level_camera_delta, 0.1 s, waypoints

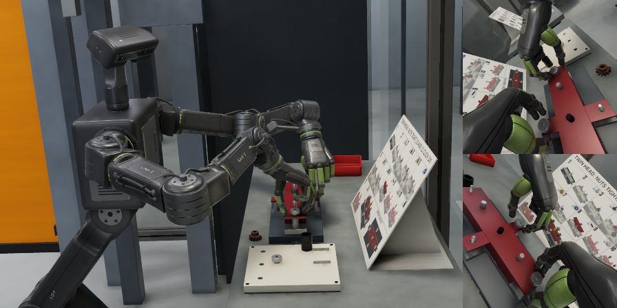R 117 613 1567, 0 100 1, 96 0 29, 34, tips 15 22 125, 24 71 125, 6 71 125, -10 40 66, -21 39 59. L 182 611 1686, 1 100 0, -15 0 99, 34, tips 15 -22 124, 24 -71 126, 6 -71 125, -10 -41 66, -21 -40 59. Base. Camera 703, -2 28 96, 100 7 0

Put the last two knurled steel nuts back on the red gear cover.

R500486499500498500501t500501500i500500500m500500500r500500500l499500500 L500481502500497500501t500500500i500500500m500499500r500500500l500501501 B500500500
